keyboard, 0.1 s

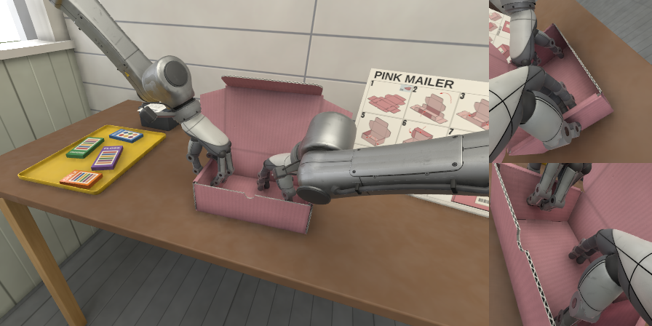R 85 393 483, 0 100 2, -41 -2 91, 96, tips 10 -3 134, 26 109 135, 6 111 136, -11 43 72. L -77 358 512, -13 99 4, -96 -13 24, 16, tips 17 -38 132, 25 -70 135, 7 -71 134, -11 -47 61. Base. Camera 411, 2 52 85, 100 -3 0

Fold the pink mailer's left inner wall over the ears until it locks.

R> f1 s1 z2 thumb -1 -1 0 L> x15
